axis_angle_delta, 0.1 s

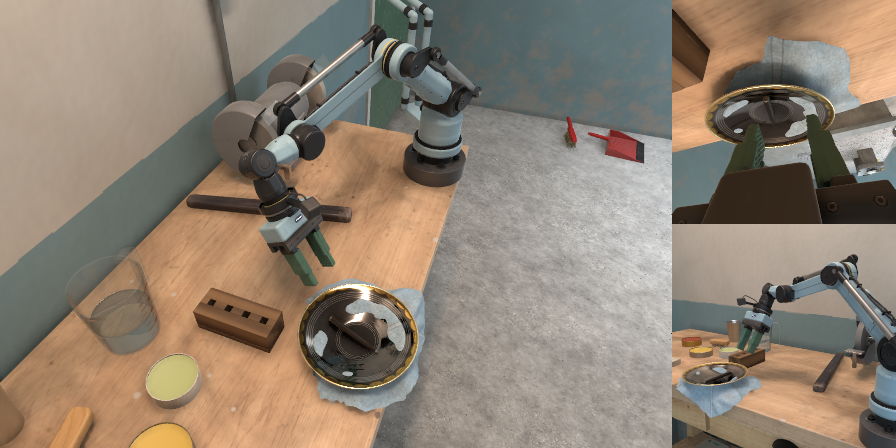R 442 298 110, -28 44 -85, -83 -55 -1, 44. Camera 616 798 713, -28 -67 -68, -92 39 -1

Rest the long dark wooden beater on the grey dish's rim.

position: -0.2 -4.3 -0.6; rotation: -0.71 -0.57 0.43 9.4; gripper: 5.3
